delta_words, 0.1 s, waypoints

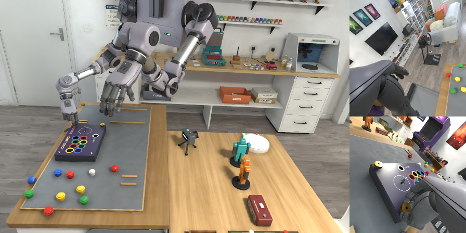R -521 771 1248, 0 100 1, 49 1 -87, 17, tips 15 31 124, 22 64 126, 5 62 125, -12 41 58, -27 39 53. L -151 361 712, 0 100 0, 58 0 81, 96, tips 15 12 123, 26 -105 124, 5 -106 125, -16 -106 122, -40 -102 103. Base. Camera 1723, 3 48 87, 100 -7 0

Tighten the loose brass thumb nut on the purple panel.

R right 1 tipnear 1 cw 26 close 15t501507498i499493498m500497499r500500499l500501499 L right 0 tipaway 0 B500500500
